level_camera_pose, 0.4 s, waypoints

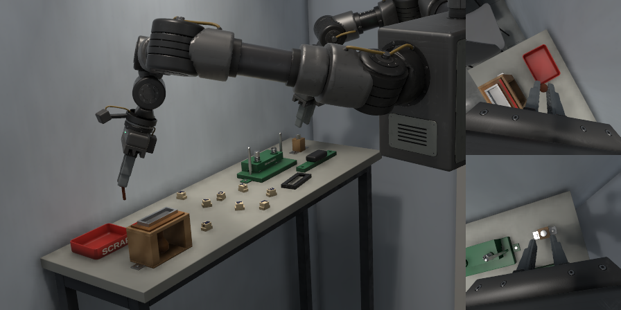R 161 617 2199, -28 93 25, 66 0 75, 27. L -284 561 1622, -37 93 -7, -18 0 98, 14. Camera 712, -2 31 95, 100 7 0
R540654800472593525566500575027 L429640655463593493482500598014

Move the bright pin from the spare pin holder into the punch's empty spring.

L424650650463592490475500597000
